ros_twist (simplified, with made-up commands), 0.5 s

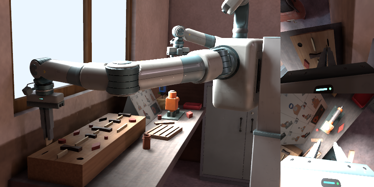R 543 -419 290, 0 0 -100, -73 -68 0, 56. L 568 623 146, 2 -10 -100, 97 24 -1, 6. Base. Camera -374 1515 528, 51 -84 -17, -85 -52 2

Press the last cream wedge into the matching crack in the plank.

right_twist: {linear: {x: 0.000, y: 0.000, z: 0.000}, angular: {x: 0.00, y: 0.00, z: 0.00}}
right_gripper: {position: 0.056}
left_twist: {linear: {x: 0.002, y: 0.016, z: -0.030}, angular: {x: 0.00, y: 0.00, z: 0.00}}
left_gripper: {position: 0.000}
cmd_vel: {linear: {x: 0.000, y: 0.000}, angular: {z: 0.000}}
